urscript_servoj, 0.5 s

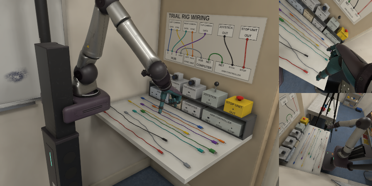R joints 71 22 1 114 54 44 -111, 301 -338 241, 0 0 -100, 100 0 0, 72, tips 15 -12 123, 16 105 124, 6 44 74, -10 40 66, -21 39 60. Torso joints 763. Base. Camera -463 -925 683, 65 67 -36, 73 -69 4
servoj([1.2346, 0.3924, 0.0102, 1.9890, 0.9471, 0.7662, -1.9343])
rq_move(64)
set_thumb([0.015, -0.012, 0.123])
set_index([0.016, 0.105, 0.124])
set_middle([0.006, 0.044, 0.074])
set_ring([-0.010, 0.040, 0.066])
set_little([-0.021, 0.039, 0.060])
set_torso([0.763])
set_base([0.000, 0.000, 0.0000])

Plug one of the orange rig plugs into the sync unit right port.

servoj([1.2337, 0.3768, 0.0087, 1.9833, 0.9305, 0.7791, -1.9109])
set_index([0.016, 0.106, 0.124])
set_little([-0.021, 0.039, 0.059])
set_torso([0.723])
